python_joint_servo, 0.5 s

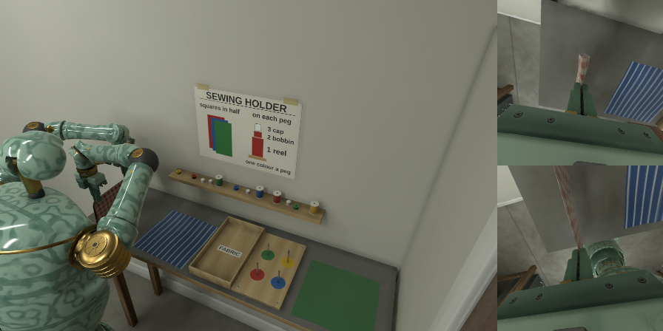R joints 122 -14 -96 87 -100 98 -113, 367 145 970, 1 -1 -100, 2 -100 1, 2. L joints 122 32 -106 95 138 -101 93, 533 151 971, 0 0 -100, 3 -100 0, 2. Torso joints 236. Base. Camera -248 -828 1749, 76 38 -53, 45 -89 1
right.servo_j([2.138, -0.238, -1.668, 1.515, -1.749, 1.715, -1.974])
right.gripper.move(0.002)
left.servo_j([2.134, 0.560, -1.844, 1.653, 2.403, -1.770, 1.616])
left.gripper.move(0.002)
torso.move(0.236)
base.move(0.000, 0.000, 0.000)

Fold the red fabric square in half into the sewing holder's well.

right.servo_j([2.137, -0.229, -1.667, 1.528, -1.749, 1.713, -1.970])
right.gripper.move(0.001)
left.servo_j([2.135, 0.552, -1.845, 1.650, 2.404, -1.771, 1.621])
base.move(0.000, -0.010, 0.001)
